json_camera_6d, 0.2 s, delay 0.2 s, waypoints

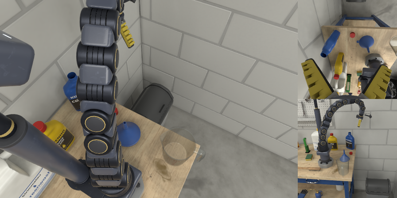R -112 -203 652, -17 58 80, 81 54 -21, 88. Camera 833, 0 -51 -86
{"arm": {"position": [-0.112, -0.203, 0.652], "rotation": [0.554, -0.615, 0.562, 0.815, 0.539, -0.213], "gripper": 0.088}}

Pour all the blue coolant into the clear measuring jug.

{"arm": {"position": [-0.146, -0.170, 0.726], "rotation": [0.587, -0.371, 0.720, 0.699, 0.680, -0.220], "gripper": 0.088}}
